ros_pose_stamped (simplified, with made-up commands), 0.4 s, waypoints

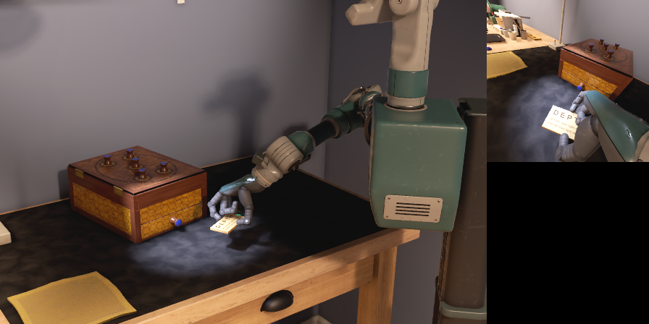R 438 -199 62, 13 41 -90, 95 -32 -1, 28, tips 16 17 107, 16 77 108, 6 44 65, -10 41 58, -22 41 52. Camera 148 1267 759, 16 -93 -34, -99 -17 0
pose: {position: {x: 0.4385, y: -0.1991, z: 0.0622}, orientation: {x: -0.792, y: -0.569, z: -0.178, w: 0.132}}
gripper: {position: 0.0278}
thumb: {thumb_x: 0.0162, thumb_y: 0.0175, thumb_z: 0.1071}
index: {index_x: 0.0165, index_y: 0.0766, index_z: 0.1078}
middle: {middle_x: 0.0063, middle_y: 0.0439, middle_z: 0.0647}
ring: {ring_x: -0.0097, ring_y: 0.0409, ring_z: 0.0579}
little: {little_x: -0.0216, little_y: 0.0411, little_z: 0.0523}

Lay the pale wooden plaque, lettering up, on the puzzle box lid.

pose: {position: {x: 0.4587, y: -0.2160, z: 0.1381}, orientation: {x: -0.868, y: -0.445, z: -0.196, w: 0.105}}
gripper: {position: 0.0130}
thumb: {thumb_x: 0.0164, thumb_y: 0.0236, thumb_z: 0.1058}
index: {index_x: 0.0173, index_y: 0.0700, index_z: 0.1062}
middle: {middle_x: 0.0063, middle_y: 0.0449, middle_z: 0.0635}
ring: {ring_x: -0.0106, ring_y: 0.0425, ring_z: 0.0556}
little: {little_x: -0.0215, little_y: 0.0417, little_z: 0.0508}
